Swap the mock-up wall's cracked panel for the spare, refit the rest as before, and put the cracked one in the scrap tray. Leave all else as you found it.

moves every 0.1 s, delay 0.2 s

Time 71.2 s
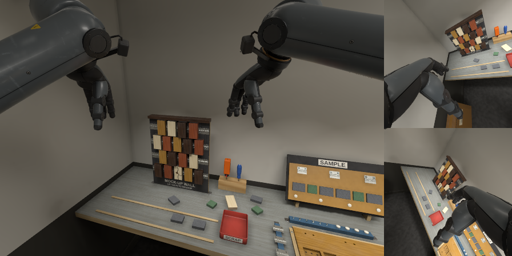C517 R537529361500600501472499596096t517487622i529606624m506607625r482607621e598517274 L450530358500600499525499403096t517513622i529394623m506393625r482393621e411535275 E484517

hold
R502500500
R503500500501500499500
R506500499502499498500
R509500499503499498500e506501494
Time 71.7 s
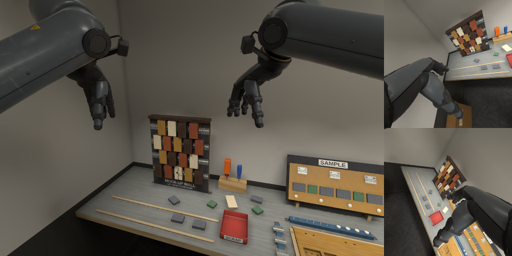C517 R537529361500600501473499596096t517487622i529606624m506607625r482607621e598517274 L450530358500600500525500403096t517513622i529394623m506393625r482393621e411535275 E484517

R512500499503499498500e507501492
R514501499504498497500e508503493
R517503500505497496500e510505492
R518504500505497495500e512507492
R518506499505496495500e513509492
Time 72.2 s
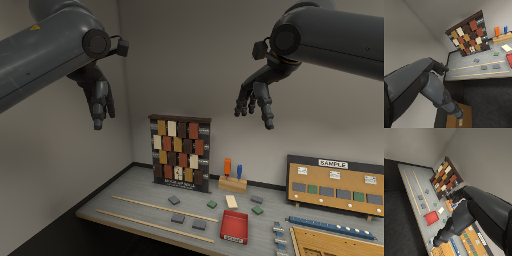C517 R544529361505600508470494595096t517487622i529606623m506607625r482607621e602519271 L450530358500600500525500403096t517513622i529394623m506393625r482393621e411535275 E484517

R517509499505495495500e514511492
R515511499505494494500e515513493
R512514498505492494500e515515495
R507517498505490494500e515517496
R501519498505489494500e514519499
